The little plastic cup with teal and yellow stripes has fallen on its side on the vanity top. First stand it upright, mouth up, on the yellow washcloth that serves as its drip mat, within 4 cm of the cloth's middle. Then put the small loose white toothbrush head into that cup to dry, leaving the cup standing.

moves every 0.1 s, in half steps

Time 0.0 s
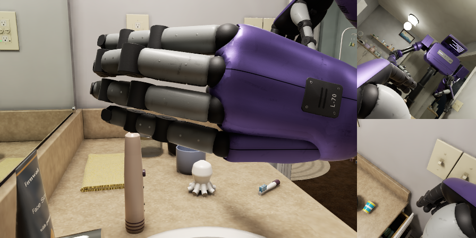C512 R582503493482590461462531587168t526482716i537682718m507683719r478684713l451681680e700495538 L495506359433507574572531562168t526518716i537318718m507317719r478316713l451319680e684483308

R504498501 L504496501
Ri499500500m500497500
Ri496500500m500466497r500482502l500496502
Ri493500499m501423474r501428488l503461511
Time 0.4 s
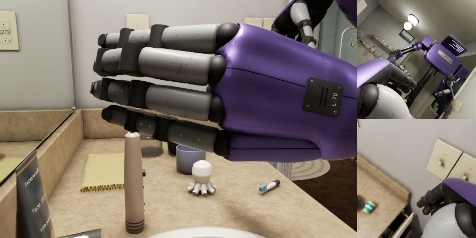C512 R582503493482590461462531587162t526482716i534682718m507659718r478670714l451677682e700496538 L495506359433507574572531562168t526518716i537318718m507317719r478316713l451319680e684483308

Ri492500499m503407433r503398448l510407492 L502498500
Ri494501499m503436426r504416408l513396443
Rm503475449r503464422l509437421
Ri499500500m501494481r501494460l502485440
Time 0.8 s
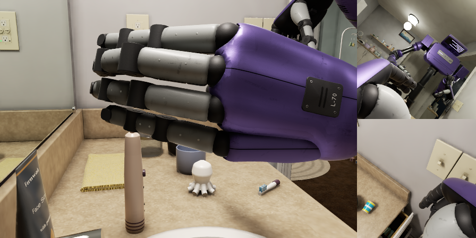C512 R582503493482590461462531587122t526481716i527683717m511577638r482570621l463566620e700496537 L495506358433507574572531562168t526518716i537318718m507317719r478316713l451319680e684483308

Rm501499489l500501479
R502500500m500500493r501500497l501500496
Rl501500497
Rl501500497
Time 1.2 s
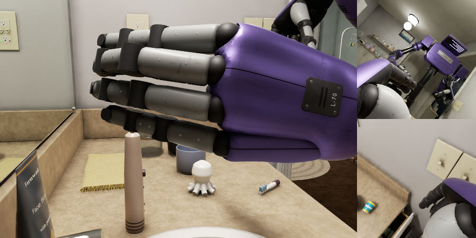C512 R582503493482590461462531587122t526481716i527683717m511576630r483570616l463567608e700496538 L495506358433507574572531562168t526518716i537318718m507317719r478316713l451319680e684483308

Rl501500497
Rl501501498
Rl500501498
hold
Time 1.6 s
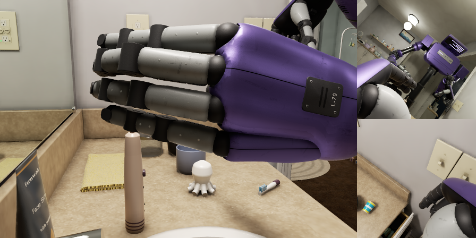C512 R582503493482590461462531587122t526481716i527683717m511576630r483570616l463568605e700496538 L495506358433507574572531562168t526518716i537318718m507317719r478316713l451319680e684483308

Rl500501499
hold
hold
Li498500500m500517500r500506501
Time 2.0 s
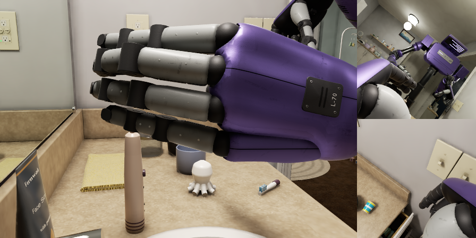C512 R582503493482590461462531587122t526481716i527683717m511576630r483570616l463568604e700496538 L495506358433507574572531562168t526518716i537318718m507318719r478316713l451319680e684483308

Li494500500m500560486r499540498l502522509
Li491500499m502594447r502599464l508574505
Li492500499m504580422r504600421l512607464
Lm503539438r504560416l509581420
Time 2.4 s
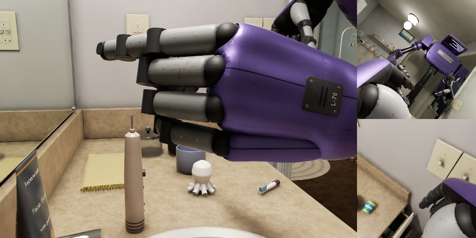C512 R582503493482590461462531587122t526481716i527683717m511576630r483570616l463568604e700496538 L495506358433507574572530562123t526519716i527318717m510420652r481427652l461421664e684482308

Lm502510471l504531426
Lm501503488r501501485l500501464
Lm500500492r501500496l501500494
Lr501500496l501500497
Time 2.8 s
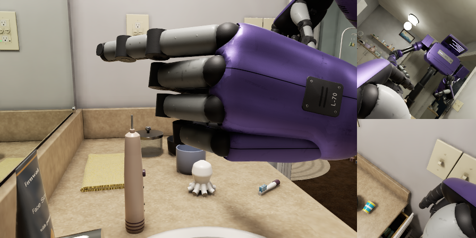C512 R582503493482590461462531587122t526481716i527683717m511576630r483570616l463568604e700496538 L495506358433507574572531562121t526519716i526318717m511424632r482431623l462433608e684483308

Lr500500496
L505496505498500500500t500496501i500511502r500499494l500498496
R504502499 L507488530493504495500t500488501i500519502
R508504499 L511480557488508488500t500489501i500517501
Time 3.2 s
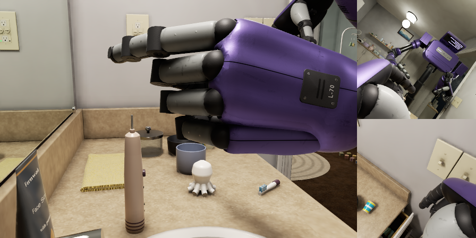C512 R582503493482590461462531587122t526481716i527683717m511576630r483570616l463568604e700496538 L496505363435511575574531560105t527510718i526334720m511423630r483430616l462431604e685482308

R512506498e478504500 L515484580481510483500t500487500i500512500
R516508499e476506508 L521498595477510478500t500488500i500512500
R519512497e485504506 L520508599475512478500t500487500i500513500
R521514493 L519512596475512480500t500487500i500512500
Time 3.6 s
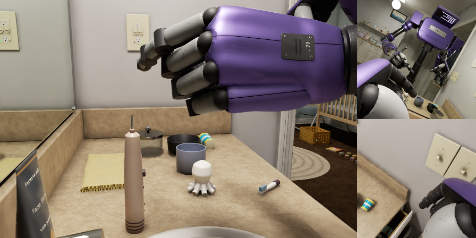C512 R585506492482590461462530587122t526481716i527683717m511576630r483570616l463568604e703495541 L500507382445535576583526549081t527494718i526350719m511423630r483430616l462431604e687484309

R524516492 L516510590475512480500t500488500i500512500
R526518492e518496479 L515514592475514478500t500488500i500512500
R528520492e522494477 L515514594475514480500t500489500i500512500
R530520493 L515516592473512479500t500489500i500512500
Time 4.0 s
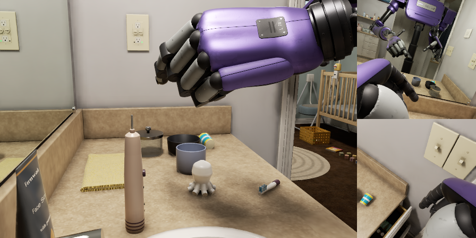C512 R590510490482590461462530587122t526481716i527683717m511576630r483570616l463568604e711493541 L503512402458557571590519538058t527479718i526365719m511423630r483430616l462431604e681485314

R530520493 L516518590473510477500t500490500i500512500e417494525
R527520494 L515516594473510479500t500490500i500511500
R528520492 L515520594471510479500t500490500i500505500
R526518492 L515522596471510479500t500490500i500504500
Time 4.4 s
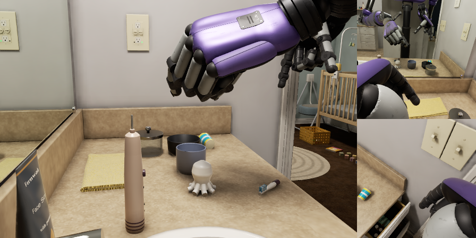C512 R596514488482590461462530587122t526481716i527683717m511576630r483570616l463568604e719490545 L507518420472576559595511531040t527466718i527376720m511424630r483430616l462431604e668486324

R523516494 L514524598471508481500t500497500i500501500e400490567
R521514495 L514526598469506481500t500495499i500510498m500500498r500500498l501500499
R519512497 L514528600468506483500t500496500i500501500m501500500r499500500l501500500
R517510497 L516530602468506485500t500490499i500507499m500500499r500500499l501500499
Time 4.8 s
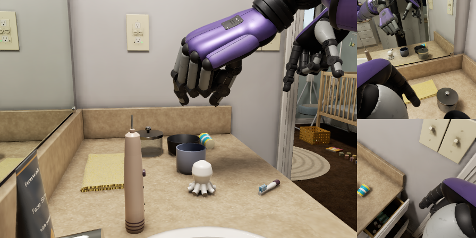C512 R600517487482590461462530587122t526481716i527683717m511576630r483570616l463568604e723488547 L511526440485590541596504526032t526460717i527380719m511424629r482430615l463431603e653486341

R512506498 L517532604468506485500t501482497i501513497m500500495r500499495l500499496e412476605
R506504499 L519534606468506487500t500500501i499498500m499500501r500500501l500500501e415470610
L517536604467504489500m500500503e419464612
L519540604467504491500l500500503e407448596
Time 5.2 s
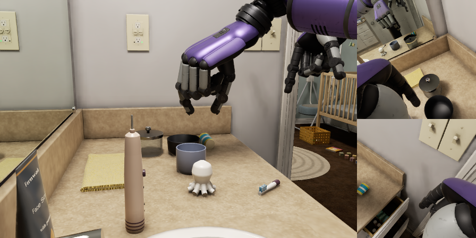C512 R601518487482590461462530587122t526481716i527683717m511576630r483570616l463568604e725487548 L515535462496598518597500524029t526457718i527380719m511424630r482430616l462431604e638482364

R504498501 L520542603471506493500t500503500l501500501e392428580
L519544596473506494500e392416580
L516548588477506494500e406414582
L514548577485506495500e424420581
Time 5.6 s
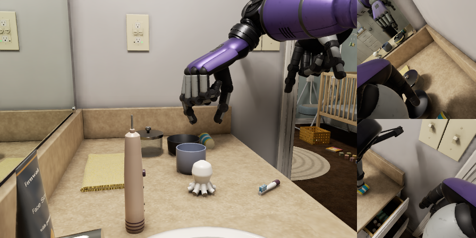C512 R601518487482590461462530587122t526481716i527683717m511576630r483570616l463568604e725487548 L518546481500600495598501521031t527458718i527379719m511424630r482430616l463431604e618467382

L512544553495504495500e450440557
L509534530e471462530
L507518509e485484506
Le493494495
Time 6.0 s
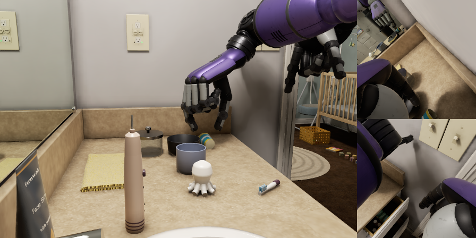C512 R601518487482590461462531587122t526481716i527683717m511576630r483570616l463568604e725487548 L519553486501600493598501520031t527458718i526379719m511424630r482430616l463431604e611458392

L504500499
hold
L504500503
hold
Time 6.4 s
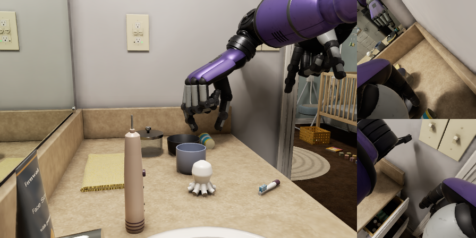C512 R601518487482590461462531587122t526481716i527683717m511576630r483570616l463568604e725487548 L519553486501600495598500520031t527458718i526379719m511424630r482430616l463431604e611458389

R504500501 L504498503
R506500501 L506496503
hold
hold
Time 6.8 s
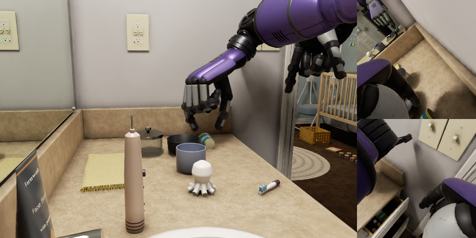C512 R601518487482590461462531587122t526481716i527683717m511576630r483570616l463568604e725487548 L520552487501600495598500520031t527458718i526379719m511424630r482430616l463431604e611459389

hold
hold
hold
hold
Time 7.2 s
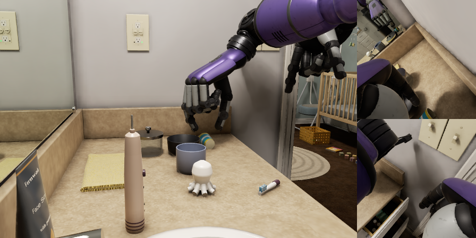C512 R601518487482590461462531587122t526481716i527683717m511576630r483570616l463568604e725487548 L520553487502600495598499520031t527458718i526379719m511424630r482430616l463431604e611459390

hold
hold
hold
hold
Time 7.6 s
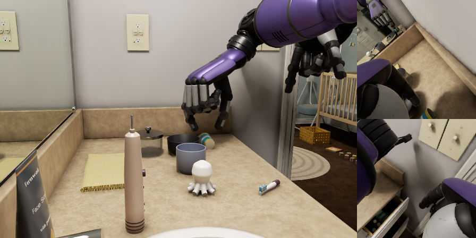C512 R601518487482590461462531587122t526481716i527683717m511576630r483570616l463568604e725487548 L520553487502600495598499520031t527458718i526379719m511424630r482430616l463431604e611459390

hold
hold
hold
hold
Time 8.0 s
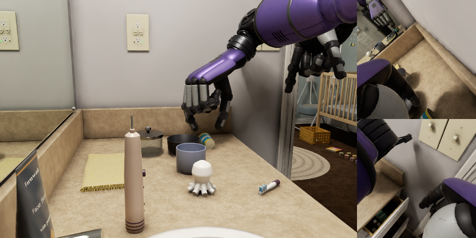C512 R601518487482590461462531587122t526481716i527683717m511576630r483570616l463568604e725487548 L520553487501600495598499520031t527458718i526379719m511424630r482430616l463431604e611459390

hold
hold
hold
hold
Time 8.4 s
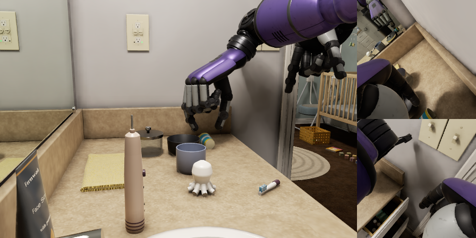C512 R601518487482590461462531587122t526481716i527683717m511576630r483570616l463568604e725487548 L520553487501600495598499520031t527458718i526379719m511424630r482430616l463431604e611459390

hold
hold
hold
hold
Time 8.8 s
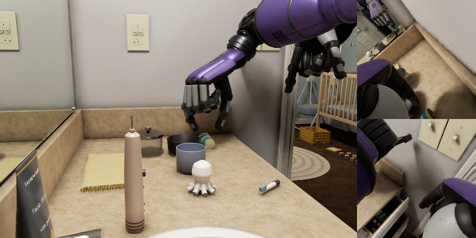C512 R601518487482590461462531587122t526481716i527683717m511576630r483570616l463568604e725487548 L520553487501600495598499520031t527458718i526379719m511424630r482430616l463431604e611459390

hold
hold
hold
hold
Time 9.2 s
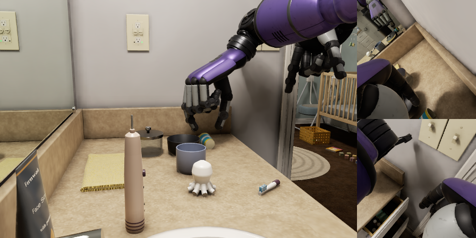C512 R601518487482590461462531587122t526481716i527683717m511576630r483570616l463568604e725487548 L520553487501600495598499520031t527458718i526379719m511424630r482430616l463431604e611459390

hold
hold
hold
hold
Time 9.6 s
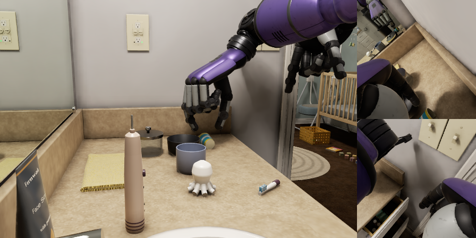C512 R601518487482590461462531587122t526481716i527683717m511576630r483570616l463568604e725487548 L520553487502600495598499520031t527458718i526379719m511424630r482430616l463431604e611459390

hold
hold
hold
hold
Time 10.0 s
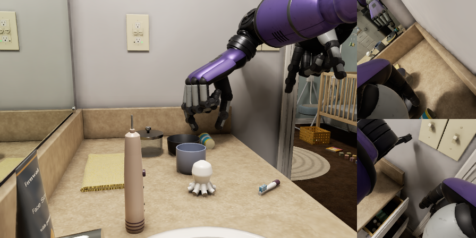C512 R601518487482590461462531587122t526481716i527683717m511576630r483570616l463568604e725487548 L520553487501600495598499520031t527458718i526379719m511424630r482430616l463431604e611459390

hold
hold
hold
hold
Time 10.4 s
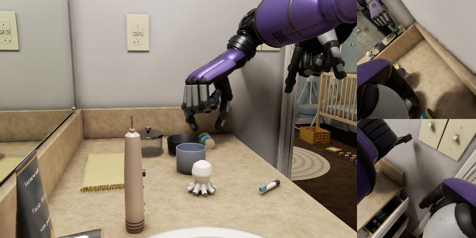C512 R601518487482590461462531587122t526481716i527683717m511576630r483570616l463568604e725487548 L520553487501600495598499520031t527458718i526379719m511424630r482430616l463431604e611459390

hold
hold
hold
hold
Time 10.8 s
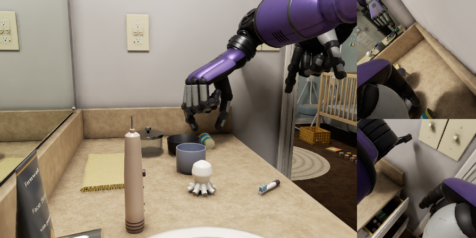C512 R601518487482590461462531587122t526481716i527683717m511576630r483570616l463568604e725487548 L520553487501600495598499520031t527458718i526379719m511424630r482430616l463431604e611459390

L502500500
L502506500
L502510500500502502500e490488513
L500508500e486484510
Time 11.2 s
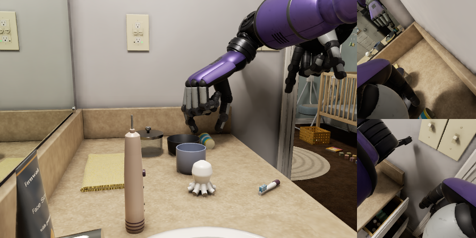C512 R601518487482590461462531587122t526481716i527683717m511576630r483570616l463568604e725487548 L519555487501600495598500519031t527458718i527379719m511424630r482430616l463431604e611458390

L498506500500502500500e488484510
L500508500e490486513
L502508500e490486513
L502508500e494490511
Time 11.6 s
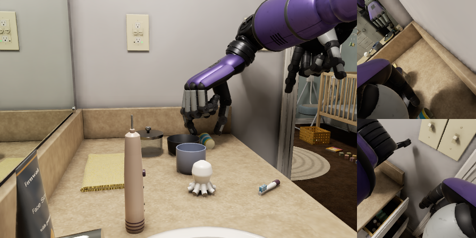C512 R601518487482590461462531587122t526481716i527683717m511576630r483570616l463568604e725487548 L519557487501600495598500518031t527458718i526379719m511424630r482430616l463431604e609456390

L502508498e498492514
L502510498500502500500
L502508500
L502508500
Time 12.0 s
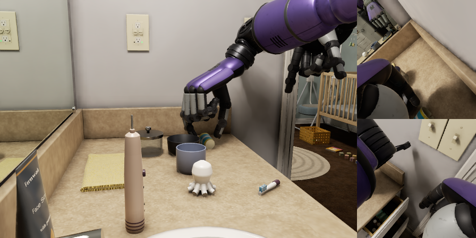C512 R601518487482590461462531587122t526481716i527683717m511576630r483570616l463568604e725487548 L519559487501600494599500517031t527458718i526379719m511424630r482430616l463431604e609456391

L502508500
L504510499
L504510499
L502508498
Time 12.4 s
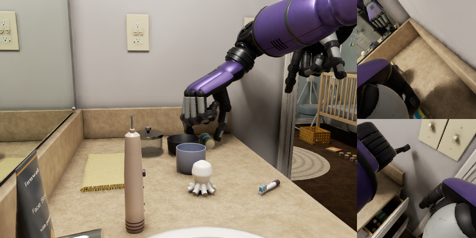C512 R601518487482590461462531587122t526481716i527683717m511576630r483570616l463568604e725487548 L519562487501600495599500517031t527458718i526379719m511424630r482430616l463431604e610457391

L502508500
L504508501
L504508501
L502508498
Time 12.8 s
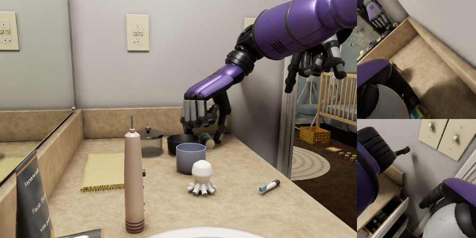C512 R601518487482590461462531587122t526481716i527683717m511576630r483570616l463568604e725487548 L519564487501600495599499517031t527458718i526379719m511424630r482430616l463431604e611458392

L502508498
L502508498
R502498500 L504496499
hold
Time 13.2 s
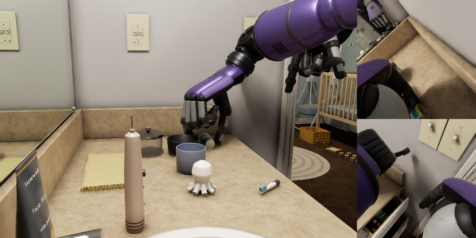C512 R601518487482590461462531587122t526481716i527683717m511576630r483570616l463568604e725487548 L519564487501600495598500517031t526458718i526379719m511424630r482430616l463431604e611458392

hold
hold
hold
hold
L500496500
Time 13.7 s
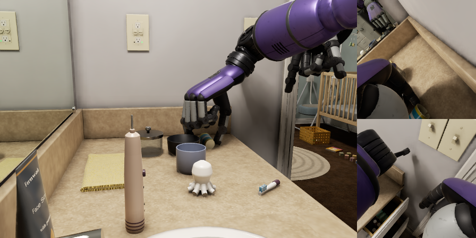C512 R601518487482590461462531587122t526481716i527683717m511576630r483570616l463568604e725487548 L519565487501600495598500517031t526458718i526379719m511424630r482430616l463431604e612458392

Lt500495500i500503500
L502494500t500488500i500511500
L504496501t500488500
Lt500490500i501511500
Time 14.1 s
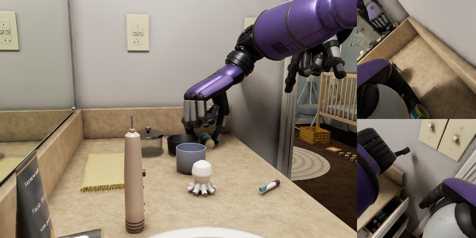C512 R601518487482590461462531587122t526481716i527683717m511576630r483570616l463568604e725487548 L519564487501600495598500517019t527450718i527385719m511424630r482430616l463431604e611458392

Lt500501500i500499500m500500499r500500498l500500499
Li500499499m500500497r500499497l500500497
Lm500500496r500499496
Lt500496500i499503500l501500498
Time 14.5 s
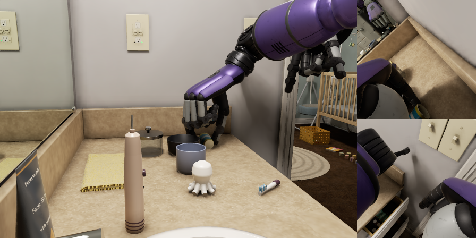C512 R601518487482590461462531587122t526481716i527683717m511576630r483570616l463568604e725487548 L519564487501600495598500517018t526450718i527386719m511424627r483429613l462431602e611458392

Li500503500m500500498r500500498l501500498
Lt500497499i500503500
Lt500498499m500500499
hold
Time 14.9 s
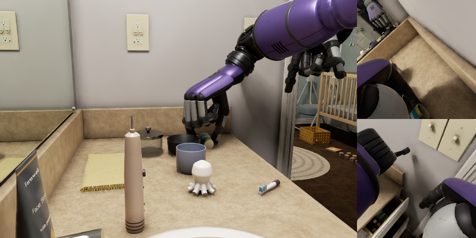C512 R601518487482590461462531587122t526481716i527683717m511576630r483570616l463568604e725487548 L519564487501600495598500517017t526448718i527387720m511424625r483429611l463431600e611458392

hold
L502496498
L503496496
hold
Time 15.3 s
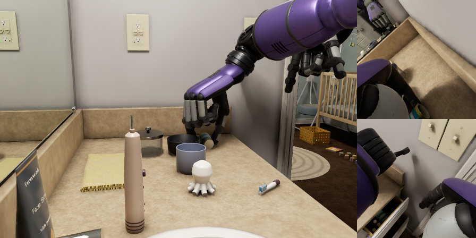C512 R601518487482590461462531587122t526481716i527683717m511576630r483570616l463568604e725487548 L519564487501600495598500517017t526448718i527387720m512424625r483429611l463431600e611458392

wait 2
R504500501
hold
L502492500
L500474498
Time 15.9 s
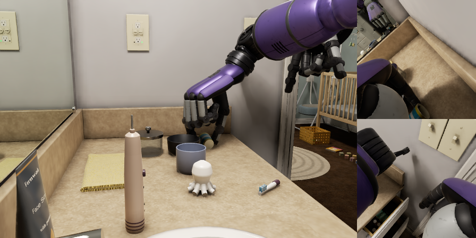C512 R601518487482590461462531587122t526481716i527683717m511576630r483570616l463568604e725487548 L519564487501600495598500517017t526448718i527387720m512424625r483429611l463431600e611458392

L493452491502498500500
L477432478510492502500e469474469
L461426463516486503500e454460448
L447432451522480504500e453458438
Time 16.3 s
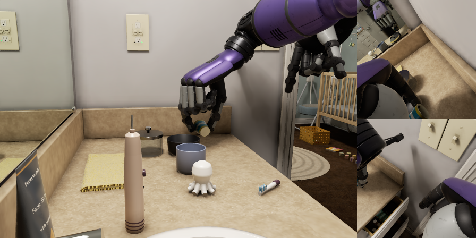C512 R601518487482590460462531587122t526481716i527683717m511576630r483570616l463568604e725487548 L514550483497600502597502523017t526448718i527387720m512424625r483429611l463431600e606454381

L440446444526478502500e460460437
L439456441526478504500e475472443
L438464443525476506500e484480451
L442474444525476508500e493492458
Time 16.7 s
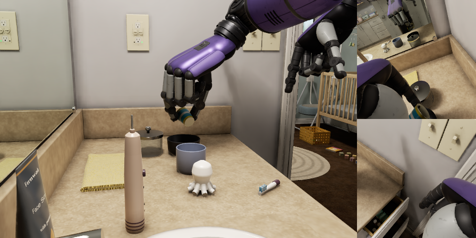C512 R601518487482590460462531587122t526481716i527683717m511576630r483570616l463568604e725487548 L500541472490597521591500540017t526448718i527387720m512424625r483429611l463431600e601449366

L442478444524476512500e504504464
L444482446524476514500e511510471
L446488447524476516500e513514480
L446494445521476518500
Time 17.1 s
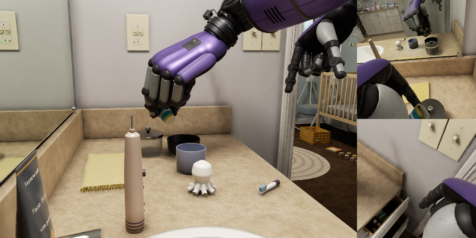C512 R601518487482590461462531587122t526481716i527683717m511576630r483570616l463568604e725487548 L485536461477591535583499556017t526448718i527387720m512424625r483429611l463431600e603452355

L446498447521476520500
L444502446521474522500
L444506448521474522500e514518516
L444510446518474523500e510516526
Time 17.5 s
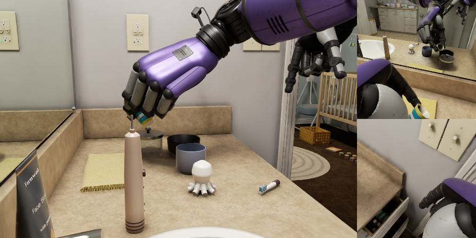C512 R601518487482590461462531587122t526481716i527683717m511576630r483570616l463568604e725487548 L473536451461582543573499568017t526448718i527387720m512424625r483429611l463431600e608456352

L442516446518474525500e510518540
L442526446516472525500e509516558
L446532449514474525500e502510577
L456542458513476522500e491498590
